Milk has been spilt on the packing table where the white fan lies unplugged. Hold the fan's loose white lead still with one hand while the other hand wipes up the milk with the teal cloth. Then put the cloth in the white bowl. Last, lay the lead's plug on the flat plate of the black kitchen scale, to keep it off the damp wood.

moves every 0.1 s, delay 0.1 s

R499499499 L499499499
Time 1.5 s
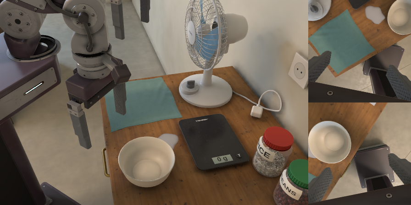C540 R472614359500600500447500415110e413523353 L485591433500600500447500415110e424505428

R499500504500497499500 L503498498499498498500
R501502512500494498500 L509496496498495496494
R502504521501489496500 L517494494497492493500
R504506529501485495500 L525493492496490491490
R505507533501483494500 L529491490495488490500
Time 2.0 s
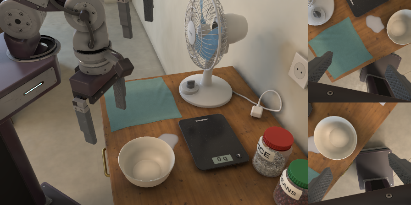C540 R473616365503600501458502409110e413523355 L491590431507600497455500411100e425505428

R505507534501482494500 L529491490495487489496
R504506534502482494500 L530490490495487488500
R504506534502482494500 L529490490495487488496
R504507535502482494500 L529490490495488489500
R505506535502482494500 L529490491495488489496
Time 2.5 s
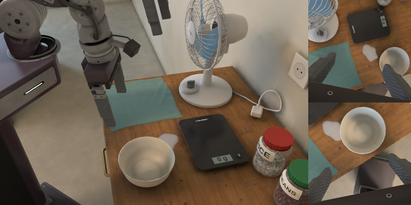C540 R476620384513599505490506401110e413524362 L507585426527596492477499403092e426505428

R505505536502483494500 L530490492495487489500
R505505536501483494500 L530490491495487488496
R505505538501482494500 L529490491495487488500
R505505540502482494500 L529490491495488489500
R506504543502482494500 L527490492496489489500
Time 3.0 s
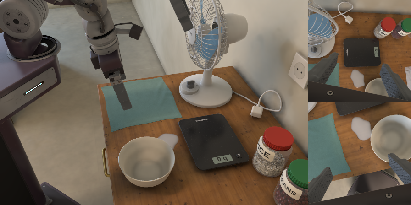C540 R480623404520597512523507403110e414528370 L523581422547588493499492400084e429506427

R506504545502482494500 L524491493496489490496
R506504547502482494500 L519492494497491492500
R505503548502482494500 L514494495498494494500
R505502548502483494500 L509496497498496496500
R505502548502483494500
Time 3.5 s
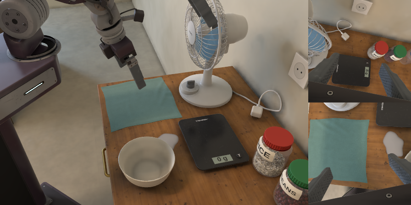C540 R484625428524595521554505416110e416538380 L534577419559581496514485402080e432507426

R506502545502483494500 L499498499500500499500
R505502541502485494500
R504501533502488495500
R503500525502491497500
R501500515501494498500 L499499499
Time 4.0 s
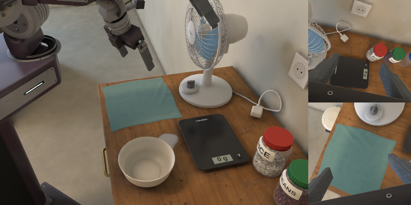C540 R487627449526592530574501433110e419553389 L535577419560580496514485402080e432507426

R500500506
hold
hold
hold
hold
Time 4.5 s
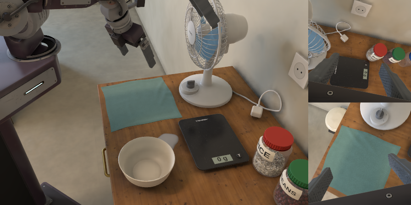C540 R487627452526591531577500436110e420559391 L535577419560580496514485402080e432507426

hold
R498498498 L498498499
hold
hold
hold
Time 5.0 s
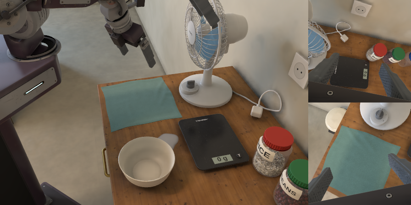C540 R487627452526591531577500436110e420558391 L535577419560580496514485402080e432507426

R498500499
R498501499 L499501499
R498505499e500506500 L499505499e500506500
R498511499e500513500 L498511499e500513500
R499518499e500520500 L498518499e500519500
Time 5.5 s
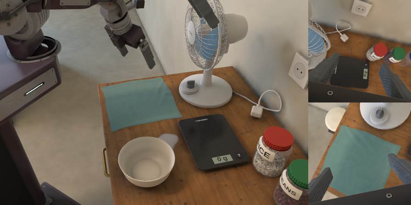C540 R487629452526591531577500436110e419559391 L535579419560580496514485402080e432507426

R499522499e500523500 L499522499e501521500
R499526499e501524500 L499526499e502522500
R499523499e500523500 L499523499e501521500
R499520499e500522500 L499520499e501521500
R498519499e500522500 L499519499e500521500
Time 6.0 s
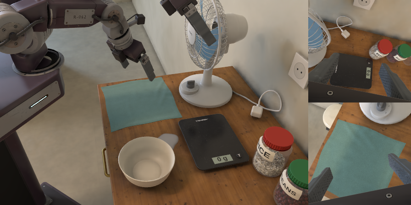C540 R487641452526591531577500436110e420570391 L535591419560580496514485402080e432518426

R498520499e500522500 L499520499e500522500
R499521499e500523500 L499521500e500522500
R499521499e500523500 L499521500e500522500
R499521499e500523500 L499520499e500522500
R499521499e500523500 L499521499e500522500
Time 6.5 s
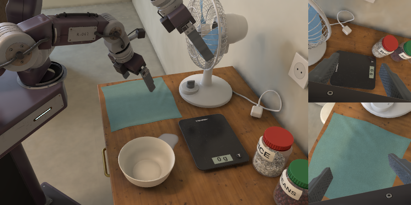C540 R487652452526591531577500436110e420581391 L535602419560580496514485402080e432529426

R499520499e500523500 L498520499e500521500
R499520499e500522500 L498520499e500521500
R498520499e500522500 L499520499e500521500
R498520500e500522500 L499520499e501522500
R499519500e500522500 L499518500e500521500
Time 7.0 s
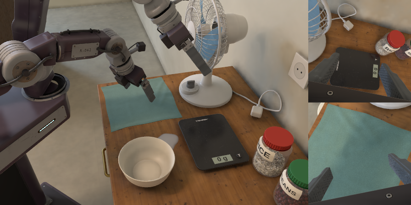C540 R487664452526591531577500436110e420592391 L535614419560580496514485402080e432541426

R499515499e500521500 L499514500e499520500
R499509499e500515500 L499509499e499516500
hold
hold
hold
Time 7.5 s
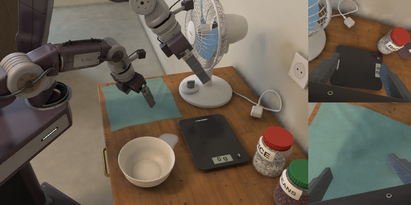C540 R487669452526591531577500436110e419601391 L535619419560580496514485402080e432549426

hold
hold
R499505499
R499511499
R499516499
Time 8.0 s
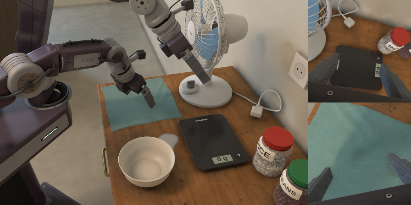C540 R487671452526591531577500436110e420601391 L535619419560580496514485402080e432549426

R499518499
R499515499
R498509499
R498506499
R498506499
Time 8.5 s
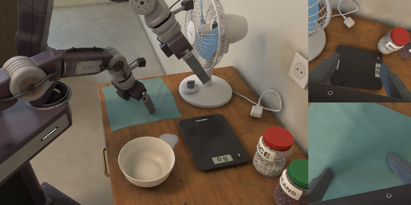C540 R487677452526591532577500436110e420603391 L534619419560580496514485402080e432549426

R498507499
hold
hold
R498506499499500501490
R498505498499500501490
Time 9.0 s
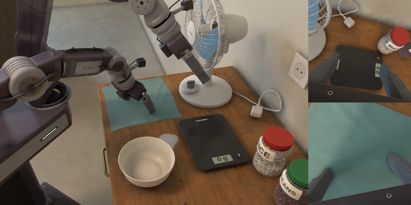C540 R487677452526591532577500436110e420603391 L534619419560580496514485402080e432549426

R497505498499500500490
R497505497500500500490
R497505497500500501490
R497505497499500501490
R496505497499500501490
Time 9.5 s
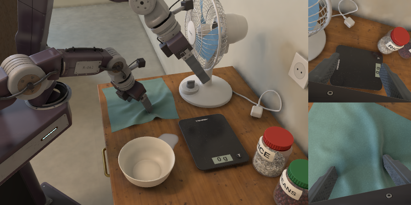C540 R487677452527591532577500436090e420602391 L534619419560580496514485402080e432549426

R496505497499500501490
R497505497499500501490
R497505497499500501490
R497505497499500500490
R496505496499500500490
